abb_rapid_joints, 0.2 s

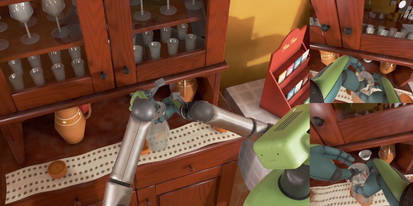R joints 50 17 -44 110 10 -90 105, 624 -28 223, 46 56 -69, 76 -64 -1, 46, tips 15 15 125, 20 74 126, 3 78 126, -12 75 121, -27 69 110. L joints 68 23 -50 97 49 -73 78, 634 -17 285, 7 -65 -76, -99 -11 0, 29, tips 16 -25 124, 24 -68 125, 6 -69 126, -10 -41 60, -22 -40 54. Camera -146 556 1249, 57 -42 -71, -62 -78 -4
T_ROB_R: MoveAbsJ [49.7,17.2,-43.9,109.7,10.1,-90.5,105.2], vmax, fine, tool0;
T_ROB_R: g_MoveTo 46.1;
T_ROB_R: Set_thumb [15.3,14.9,124.6];
T_ROB_R: Set_index [19.7,73.9,125.5];
T_ROB_R: Set_middle [3.2,78.0,126.0];
T_ROB_R: Set_ring [-12.2,74.5,121.4];
T_ROB_R: Set_little [-27.3,68.8,109.6];
T_ROB_L: MoveAbsJ [68.1,23.2,-49.7,96.6,49.1,-72.8,78.0], vmax, fine, tool0;
T_ROB_L: g_MoveTo 29.0;
T_ROB_L: Set_thumb [15.5,-24.7,124.4];
T_ROB_L: Set_index [24.0,-68.3,125.4];
T_ROB_L: Set_middle [6.2,-68.9,125.7];
T_ROB_L: Set_ring [-10.3,-41.4,59.9];
T_ROB_L: Set_little [-22.0,-40.3,54.5];

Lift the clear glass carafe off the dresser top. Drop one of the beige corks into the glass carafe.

T_ROB_R: MoveAbsJ [49.8,17.2,-43.8,109.8,10.1,-90.6,105.2], vmax, fine, tool0;
T_ROB_R: g_MoveTo 31.3;
T_ROB_R: Set_thumb [19.0,61.0,108.6];
T_ROB_R: Set_index [20.0,47.9,118.1];
T_ROB_R: Set_middle [3.6,59.3,120.8];
T_ROB_R: Set_ring [-12.0,70.3,120.7];
T_ROB_R: Set_little [-27.3,68.7,109.5];
T_ROB_L: MoveAbsJ [68.2,23.4,-49.5,96.8,49.4,-72.9,77.8], vmax, fine, tool0;
T_ROB_L: Set_thumb [14.6,-24.9,124.4];
T_ROB_L: Set_index [24.0,-68.5,125.4];
T_ROB_L: Set_middle [6.2,-68.9,125.0];
T_ROB_L: Set_ring [-10.3,-41.4,63.9];
T_ROB_L: Set_little [-21.0,-39.5,56.7];
